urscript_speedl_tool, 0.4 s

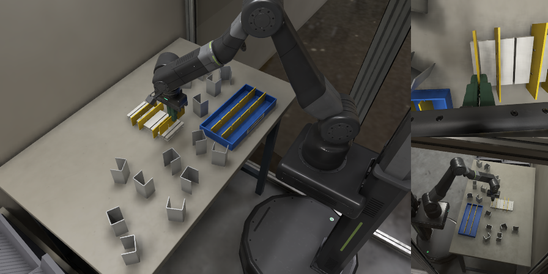R -117 880 872, 0 100 0, -81 0 59, 2. Base. Camera 960, 0 75 66, 100 0 0

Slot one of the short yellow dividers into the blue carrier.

speedl(in_tool([-0.152, -0.087, -0.152, 0.00, -0.01, 0.84]), a=5)
rq_move(255)
set_base([0.000, 0.000, 0.000])
